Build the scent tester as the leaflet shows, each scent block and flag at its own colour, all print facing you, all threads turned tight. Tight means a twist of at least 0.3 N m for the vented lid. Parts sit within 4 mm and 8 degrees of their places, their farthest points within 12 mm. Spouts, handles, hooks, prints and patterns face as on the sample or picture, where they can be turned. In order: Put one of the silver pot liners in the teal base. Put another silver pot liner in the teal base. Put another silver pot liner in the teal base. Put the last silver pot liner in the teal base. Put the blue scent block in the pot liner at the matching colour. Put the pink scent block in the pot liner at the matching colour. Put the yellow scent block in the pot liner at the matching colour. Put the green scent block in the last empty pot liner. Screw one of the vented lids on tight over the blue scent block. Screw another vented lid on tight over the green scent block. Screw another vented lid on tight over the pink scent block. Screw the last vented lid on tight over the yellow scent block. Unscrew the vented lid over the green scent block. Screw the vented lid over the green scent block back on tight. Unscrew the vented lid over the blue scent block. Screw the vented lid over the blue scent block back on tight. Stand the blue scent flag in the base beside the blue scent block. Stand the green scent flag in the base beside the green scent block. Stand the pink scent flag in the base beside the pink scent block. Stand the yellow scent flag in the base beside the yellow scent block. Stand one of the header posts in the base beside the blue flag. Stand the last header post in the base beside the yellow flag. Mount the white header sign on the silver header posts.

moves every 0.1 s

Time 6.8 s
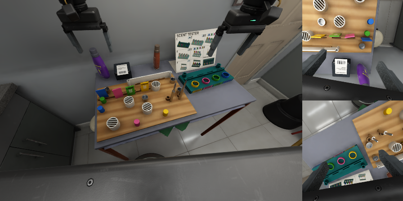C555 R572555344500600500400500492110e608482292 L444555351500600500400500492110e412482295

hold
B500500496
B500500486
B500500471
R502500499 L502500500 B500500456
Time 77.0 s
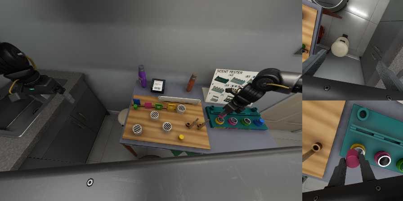C555 R620647325500600500588500547028e651549282 L395596315500600500400500497110e356512270

R555507493
R553509493
R541509494
R528509497
R514505499
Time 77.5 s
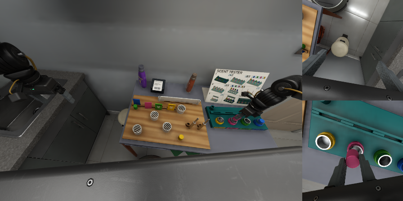C555 R643651323500600500588500547028e655551271 L395596315500600500400500497110e356512270

hold
hold
hold
hold
R500504500
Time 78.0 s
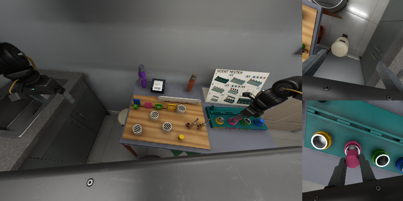C555 R645651322500600500588500547028e655551271 L395596315500600500400500497110e357512270

R499508500
R499511500
R500512500
R500513500
R500514500
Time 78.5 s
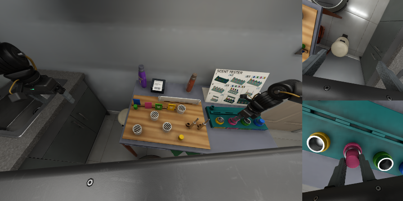C555 R645657322500600500588500547028e654553273 L395596315500600500400500497110e357512270

R500514500
R500513500
R500508500
hold
hold
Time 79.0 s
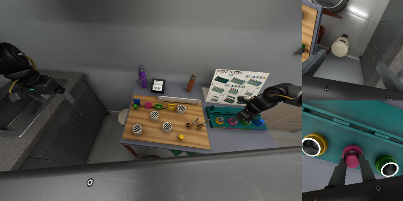C555 R645662323500600500588500547028e653554275 L395596315500600500400500497110e357512270

hold
hold
R500501500500500501513
hold
hold
hold
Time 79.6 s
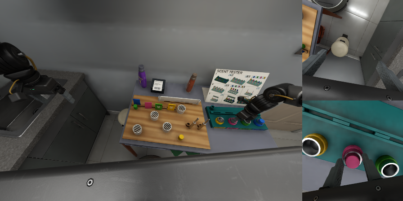C555 R644662323499600500588500547041e653554275 L395596315500600500400500497110e357512270

R499492500
R499479499
R495468497500500499503
R490465492
R479469485499500499500
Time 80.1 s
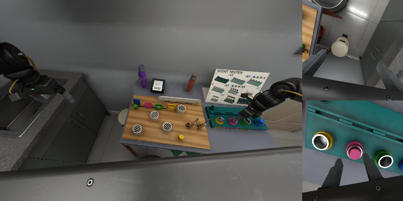C555 R642651321500600500588500547044e655552270 L395596315500600500400500497110e356512270

R469479478498500499500
R459489473497500499500
R454497471497500499500
R451504470496500499500
R449509471497500499500
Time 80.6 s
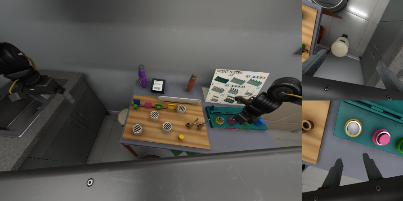C555 R623646308503600497588499547044e655551269 L395596315500600500400500497110e357512271

R448512472497500499500
R449513473497500499500e484506541
R448513475497500499500e477508551
R447513477497500500500e467511557
R446511481497500499500
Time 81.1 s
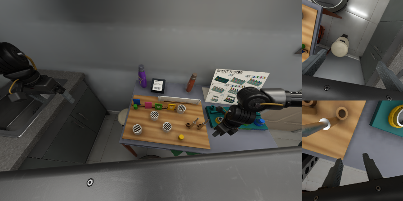C555 R596652295505600492588499547044e645555292 L395596315500600500400500497110e356512270

R444509484497501499500
R443506489497501499500
R442502495497500499500e429512560
R442499501497500499500e426505552
R443498507
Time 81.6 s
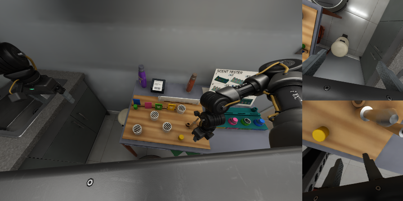C555 R567655291507599487588500547044e612562323 L395596315500600500400500497110e357512270

R449501509498500499500
R461507509
R475514507499500500500
R487518504
R495516502
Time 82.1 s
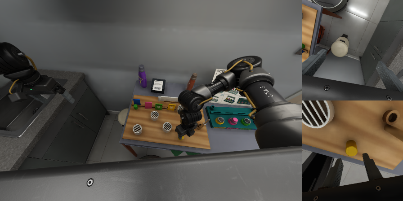C555 R549659295509599485588499547044e592567331 L395596315500600500400500497110e357512270

R500509500
hold
R500500500
hold
R500501500
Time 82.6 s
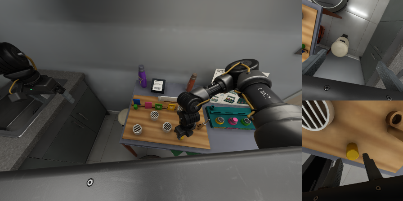C555 R549662295508599485588500547044e592569331 L395596315500600500400500497110e357512270

R501506500
R501511500499500500500
R501513500
R500511500
R500507500
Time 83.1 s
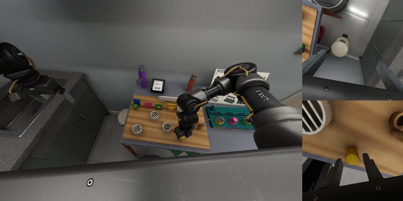C555 R549666295508598484588500547044e593573330 L395596315500600500400500497110e357512270

hold
hold
R500499500500500500460
R500500500500500500460
R500500500500500500460
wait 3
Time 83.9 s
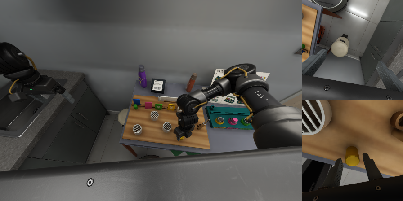C555 R549667295508598484588500547044e593573329 L395596315500600500400500497110e357512270

hold
R500500500500500500469
R500498500
R500488500
R501477500
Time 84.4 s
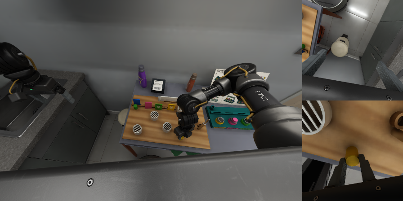C555 R549665295508598484588500547028e593572330 L395596315500600500400500497110e357512270

R505470499e503473505
R511468498
R524471496
R537476496
R549482498
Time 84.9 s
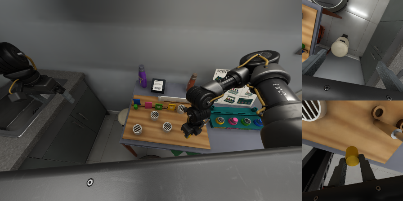C555 R558651294508598484588500547028e603559328 L395596315500600500400500497110e357512270

R554486502500500500500
R556488507e563479459
R554489512e560480454
R551491517
R550492521
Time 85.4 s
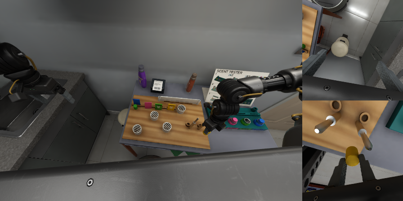C555 R585645298508598484588501547028e633550307 L395596315500600500400500497110e356512270

R549494526
R549497528
R547501530
R545505533e511499484
R541511534e504499495
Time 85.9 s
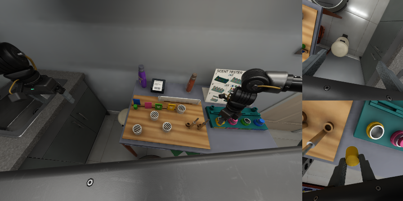C555 R609644313507598484588501547028e646548291 L395596315500600500400500497110e356512270

R537515532501500499500
R529516525
R520515515
R509510507
hold
